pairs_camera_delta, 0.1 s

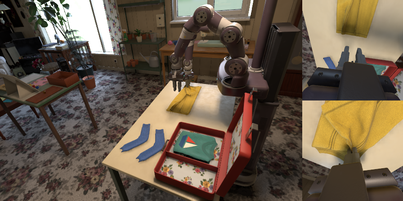R 328 -134 1493, 12 84 54, -94 27 -21, 3. L 179 -77 1142, 12 83 54, 88 17 -45, 22. Base. Camera 770, -11 -83 -54

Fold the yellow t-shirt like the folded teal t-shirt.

R: position x=-7 y=-4 z=+4 rotation rx=-0.5 ry=-3.1 rz=-2.1 grip=-3 | L: position x=+0 y=+0 z=+0 | base forward=+0 left=+0 turn_left=+0.0
